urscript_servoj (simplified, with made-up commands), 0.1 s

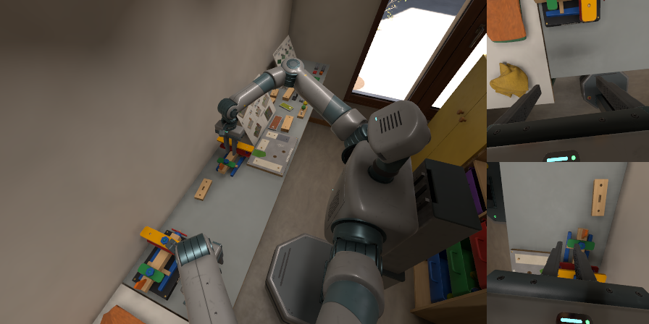R joints 107 36 -109 100 -78 79 156, 616 -191 223, 0 0 -100, 100 -8 0, 26. L joints -20 121 22 128 113 -72 45, 430 394 298, 0 0 -100, 0 -100 0, 128. Torso joints 688. Base. Camera 273 511 1052, 24 -60 -76, -93 -36 0
right: servoj([1.8709, 0.6265, -1.9055, 1.7517, -1.3612, 1.3778, 2.7186])
right: rq_move(203)
left: servoj([-0.3440, 2.1050, 0.3800, 2.2289, 1.9704, -1.2610, 0.7896])
left: rq_move(0)
set_torso([0.688])
set_base([0.000, 0.000, 0.0000])

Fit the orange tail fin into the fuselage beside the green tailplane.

halt
